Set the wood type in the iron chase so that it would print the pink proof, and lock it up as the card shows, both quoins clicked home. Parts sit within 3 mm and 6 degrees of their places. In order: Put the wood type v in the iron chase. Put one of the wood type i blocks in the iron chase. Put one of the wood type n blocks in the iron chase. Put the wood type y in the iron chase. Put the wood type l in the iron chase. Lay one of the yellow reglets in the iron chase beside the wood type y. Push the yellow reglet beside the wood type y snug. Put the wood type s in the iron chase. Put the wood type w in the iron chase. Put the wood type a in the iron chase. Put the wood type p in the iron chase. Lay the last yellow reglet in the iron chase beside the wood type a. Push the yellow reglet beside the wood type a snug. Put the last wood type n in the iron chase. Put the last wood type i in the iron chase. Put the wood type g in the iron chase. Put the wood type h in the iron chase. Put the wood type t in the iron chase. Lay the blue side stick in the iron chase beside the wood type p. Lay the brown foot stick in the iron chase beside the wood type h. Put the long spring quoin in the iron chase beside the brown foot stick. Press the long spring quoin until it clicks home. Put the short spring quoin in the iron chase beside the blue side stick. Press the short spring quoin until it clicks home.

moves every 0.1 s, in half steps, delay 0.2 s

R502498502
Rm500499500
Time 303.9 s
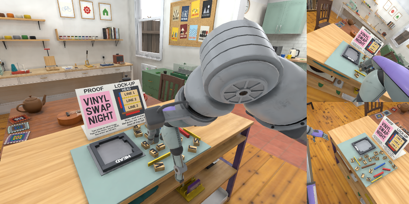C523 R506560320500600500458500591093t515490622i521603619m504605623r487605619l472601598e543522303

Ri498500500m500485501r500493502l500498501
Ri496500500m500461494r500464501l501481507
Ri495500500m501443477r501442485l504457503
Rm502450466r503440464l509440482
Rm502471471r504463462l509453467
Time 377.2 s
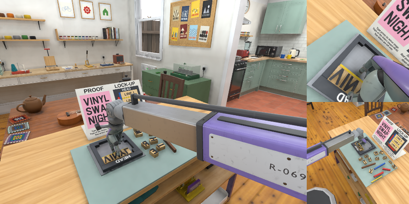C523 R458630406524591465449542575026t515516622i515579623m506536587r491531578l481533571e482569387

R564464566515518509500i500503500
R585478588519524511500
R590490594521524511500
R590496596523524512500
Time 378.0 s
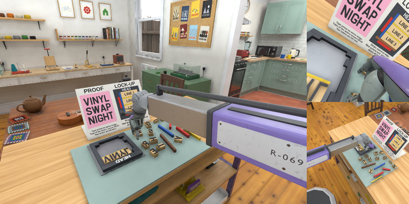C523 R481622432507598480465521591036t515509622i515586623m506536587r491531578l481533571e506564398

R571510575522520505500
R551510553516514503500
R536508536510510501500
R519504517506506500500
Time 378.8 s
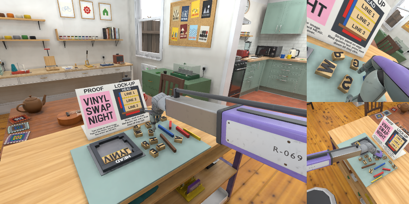C523 R502625456500600500484500599036t515509622i515586623m506536587r491531578l481533571e522570407

R480528495t500506500i500492500
R484534497t500509500i500490500
R494530498t500509500i500490500
R500522498i500494500
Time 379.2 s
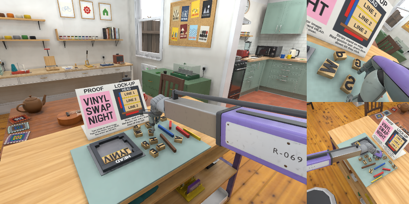C523 R500628455500600500484500599032t515512622i515581623m506536587r491531578l481533571e520573407

R502514498t500505500i500499500
R502506498t500495500i500498500l501500500
Rt501500499i501493499m500499497r500499497l501499498
Ri501492499m500498496r500499496l502499496
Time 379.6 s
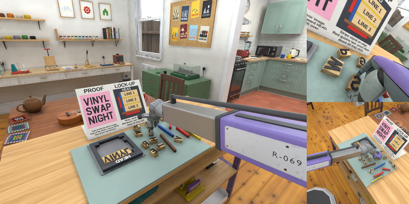C523 R499633455500600500484500599021t515519622i515574623m506536587r491531578l481533571e520577407

Rt501505499i501492499m500498496r500499496
Rt500507499i500495500m500498496r500499496l502499496
R502488498m500498496r500499496l501499496
R502470498t500508499i500494499m500499496r500499496l501499496
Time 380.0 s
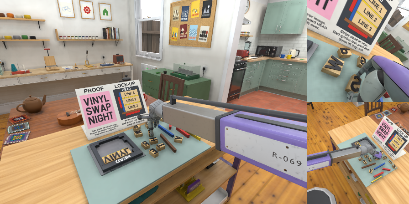C523 R499633455500600500484500599021t515516622i516570622m507534583r491530575l483531567e520577407

R487452489500498500500t500508499i500491499m500499496r500499496l501500497
R462440472500492500500m500499496r500499496l501500497
R435450450500486500500m500499496r500499496
R416472435500480500500
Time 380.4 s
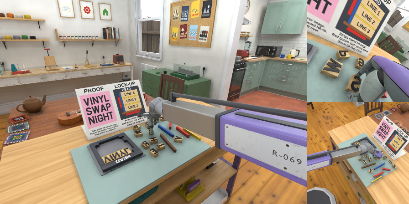C523 R498628455500600500484500599019t515517622i515570623m507533578r492529571l483530562e519573407

R404492428500478500500
R397498423500478500500m500501498r500500497l500501500
R397498423500478502500
R401496426500478502500
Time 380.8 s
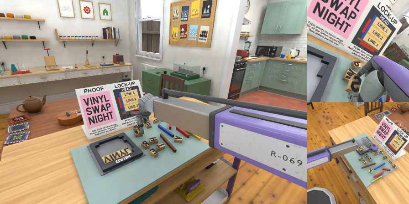C523 R482622443500600500472500596019t515517622i515570623m507532574r492528568l483530560e508568397

R401498426500476502500
R401498424500476500500
R406502428500478500500
R418506437498482502500
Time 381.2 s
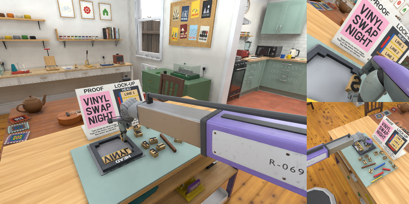C523 R461622428500600500457500590019t515517622i515570623m507533573r492528567l483531559e493568386

R435508450498486502500
R454506465500490502500
R473504478500492502500
R491500491
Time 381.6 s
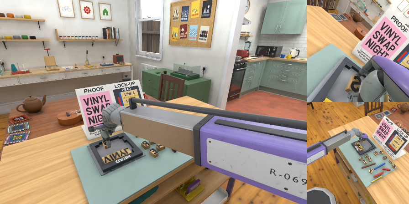C523 R443624415501600500446500584019t515517622i515570623m507533573r492528567l483531559e480569377

hold
hold
hold
R500508502500500502500
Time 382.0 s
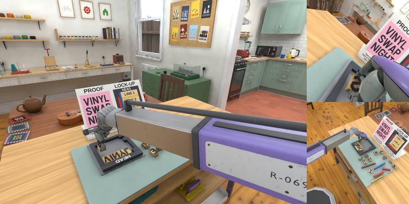C523 R439625412500600500443500582019t515517622i515570623m507533573r492528567l483531559e477570375

R498520506498500506500
R500526506
R502524502
R500520498
R500514498
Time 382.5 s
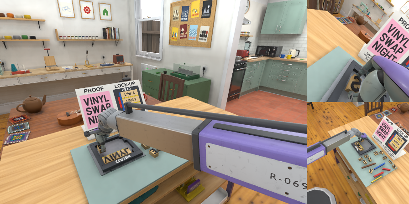C523 R438628413498600499443500582019t515517622i515570623m507533573r492528567l483531559e478573377

R498504498
R498500496
hold
hold
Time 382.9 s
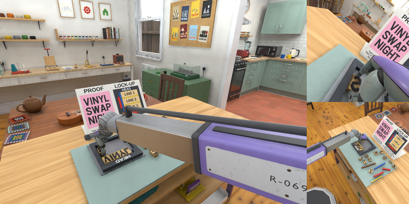C523 R438632413498600499443499582019t515517622i515570623m507533573r492528567l483531559e477576377

hold
Rt500504500i501496500
R502498498t500501500i500501500r500500501l501500500
Rt500499500r500500501l501500500
Rr500500499l499500500
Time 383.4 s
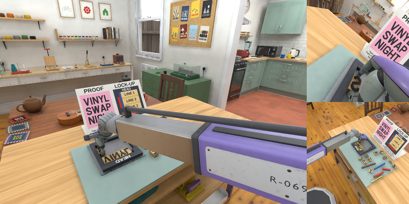C523 R438632412498600499443499582020t515517622i515570623m507533573r492528567l483531559e477577376

Rt500499500i500501500r500500499l499500500
Rt500499500
Rt500495500i500505500m500500501r500500501l501500501
R502490498t500499500i500502500m500500502r500500502l501500502
R504470496t500497500i500506500m500501503r500500503
R520454495500514500500t500495500i500508500m500503506r500500503l500499505
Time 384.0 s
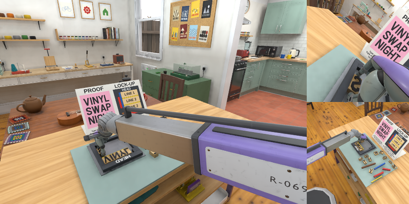C523 R438632412498600499443499582025t515513622i515574623m507533573r492528568l483531559e477577376

R559450494500544498500t500492500i500511499m500503506r500501503l500500506
R593458494500574498500t500495500m500500507r500501503l499502508
R615474493500594498500t500499500i500504500m499501507r499501503
R623490494500602498500i500501500r499501503l500502505
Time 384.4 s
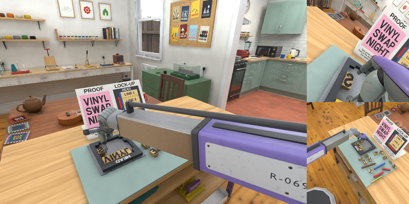C523 R445624411498600499460500591038t514507622i515584623m507536580r492529572l483530564e479571373

R623498494500604496500t501502500r499501503l500501502
R627500494500606496500t501502500m500501502r500501502l501500502
R625500494500604496500t500502500r500501502
R621500496498598496500l501500501
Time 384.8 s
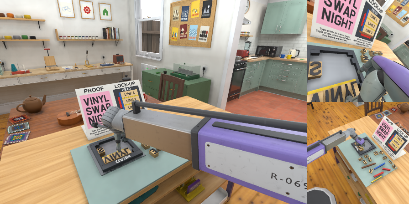C523 R469622410498600500528501596039t515507622i515586623m506536586r491530577l481532569e485567367

R609502495498590496500
R590504496498576496500
R566504496498556496500
R544502499498536498500
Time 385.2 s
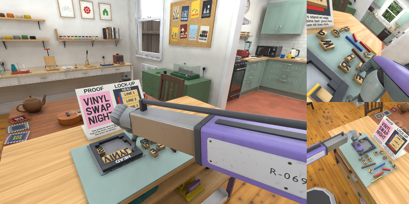C523 R492622409499600501581501558037t515509622i515586623m506537587r491531578l482532570e490568372

R522500499
hold
hold
hold
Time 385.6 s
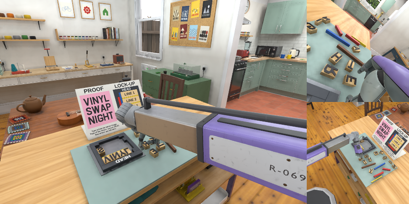C523 R499623409499600501592500540037t515509622i515586623m506537587r491531578l482532570e493568377

hold
B502500500
B510500500
R502500500 B522499500
B534499500
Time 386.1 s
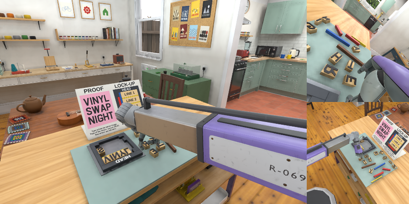C523 R499623409500600500592500540037t515509622i515586623m506537587r491531578l482532570e493569377

B543499500
B550499500
B554498501
B552498501
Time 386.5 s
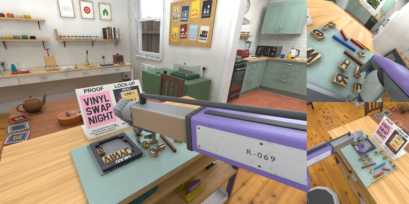C523 R493623421500600500592500540037t515509622i515586623m506537587r491531578l482532570e487569389

B549498500
B541499500
B530499500
B517499500
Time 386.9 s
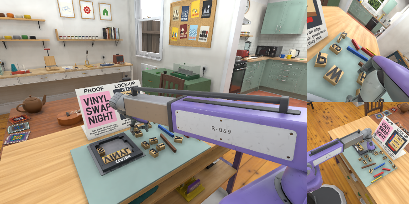C523 R484623442500600500592500540037t515509622i515586623m506537587r491531578l482532570e478569410

hold
hold
hold
hold
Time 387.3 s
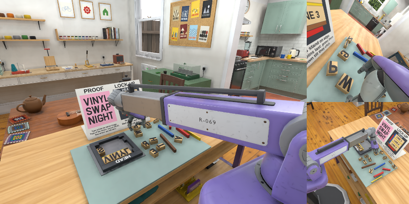C523 R481623449500600500592500540037t515509622i515586623m506537587r491531578l482532570e475568417

hold
hold
hold
R499518512t500502500i500496500
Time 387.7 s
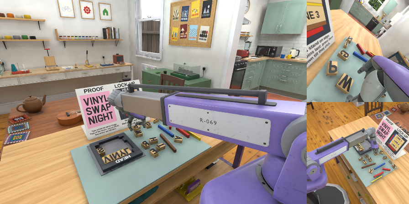C523 R481623449500600500592500540037t515509622i515586623m506537587r491531578l482532570e475569417

R496538524t500505500i500493500
R497544520t500508500i500490500
R499534508t500509500i500490500
R502522500t500507500i500494500
